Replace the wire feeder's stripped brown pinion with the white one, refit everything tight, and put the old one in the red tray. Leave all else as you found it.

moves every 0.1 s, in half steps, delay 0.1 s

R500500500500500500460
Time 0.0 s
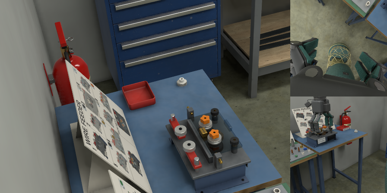C537 R626687463500600501446499584112e604607578

R481502508500512500460
R450508520498530501460
R418512532498548499460e496494541
R397514540499562498471e493496544
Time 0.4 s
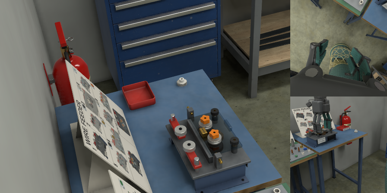C537 R619689465500600500459500591065e604606581

R386516543500568500500e496494543
R384516544501570502500e503492537
R384516544501570502500e505492530
R382516545500572500500e505494524
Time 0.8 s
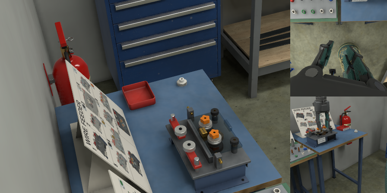C537 R595692475500600500509500600041e603605590

R382516545500572500500e505496517
R382516547501570502500e503498510
R382518545502570501500e501500502
R382518545502572501500e499500496
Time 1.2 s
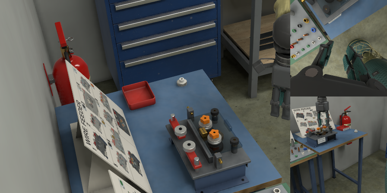C537 R569696484501600499558500581041e603604595

R380518545501572502500e497502490
R380516545501570502500e494506487
R382516545501570502500e490510480
R385518542501570502500e487512477
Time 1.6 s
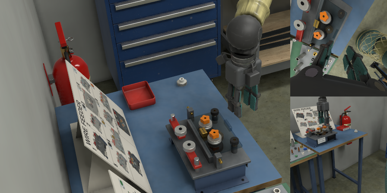C537 R543699494501600500591499540041e602605593

R399516537501562502500e484512476
R416512532501550502500e485512477
R446508521501534502500e490508482
R477502507e499502490
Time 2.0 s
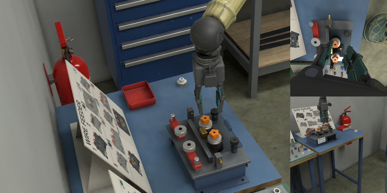C537 R523703502501600499600499499041e598608589

Re503498495
R501498498501500502500
hold
R499518498
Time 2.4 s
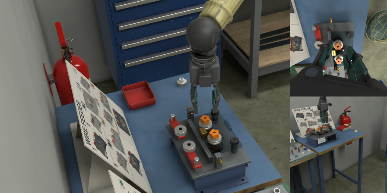C537 R521703502500600500600500495041e597609588

R499542496
R497556497e484514488
R498552499502500501460e483514493
R500534500e490508495
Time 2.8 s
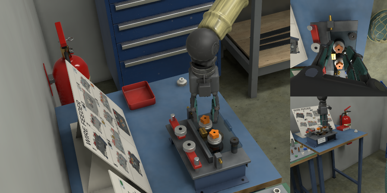C537 R521712502500600500600500495041e596610586

R502512499e497502497
hold
hold
hold
R500500500500452500500
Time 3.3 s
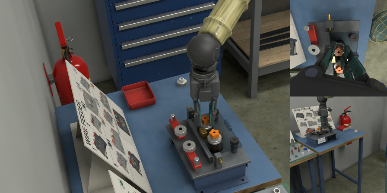C537 R521714502500600501600500496023e594611585

R500500500500402500500e452526555
R500500500499382498500
R500500500499380498500e439542561
R499500498499382498500
